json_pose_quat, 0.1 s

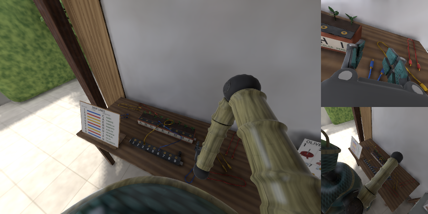R 628 -103 91, 92 -2 -40, -3 -100 -1, 60. Base. Head 23 42. Camera 128 34 863, 69 29 -67, 39 -92 0
{"arm": {"position": [0.628, -0.103, 0.091], "rotation": [0.004, 0.836, -0.016, 0.549], "gripper": 0.060}, "base": [0.000, 0.000, 0.000], "head": [0.400, 0.727]}

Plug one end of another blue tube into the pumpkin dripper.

{"arm": {"position": [0.627, -0.107, 0.063], "rotation": [0.009, 0.821, -0.018, 0.570]}}
